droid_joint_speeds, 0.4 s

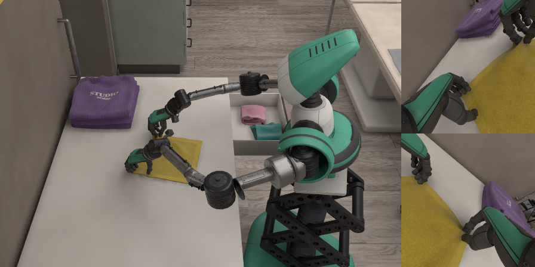R joints 77 22 -65 75 39 -66 40, 680 -50 828, 5 0 -100, 98 18 4, 1, tips 15 36 125, 21 51 125, 9 53 127, -13 47 121, -28 49 110. L joints 92 39 -89 79 63 -50 35, 676 155 817, 1 -1 -100, -97 24 -1, 45, tips 15 -16 124, 21 -77 125, 4 -77 126, -12 -77 121, -27 -79 109. Torso joints 183. Base. Camera 134 1310 2139, 19 -72 -67, -97 -26 1

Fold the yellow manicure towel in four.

[0.00, 0.00, 0.00, 0.00, 0.00, 0.00, 0.00, 1.00, 0.000, 0.000, 0.000, 0.000, 0.000, 0.000, 0.000, 0.000, 0.000, 0.000, 0.000, 0.000, 0.000, 0.000, 0.000, 0.00, 0.03, 0.00, 0.05, -0.02, -0.01, 0.02, 0.68, 0.000, -0.005, 0.000, 0.000, 0.008, 0.000, 0.000, 0.010, 0.000, 0.000, 0.010, 0.000, 0.000, 0.008, 0.000, 0.000, 0.000, 0.000, 0.000]
